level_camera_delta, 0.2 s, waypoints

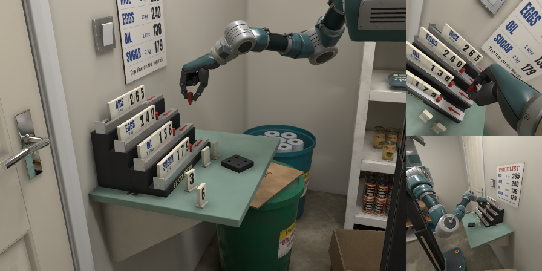R -49 331 1145, -22 97 6, -94 -22 24, 3, tips 15 35 124, 16 59 125, 7 45 63, -10 42 56, -22 42 51. Base. Camera 1331, -1 37 93, 100 4 0

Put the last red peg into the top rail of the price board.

R447483527499496498497t502512497i502490496m500500500r500500500l500500500 B500500500
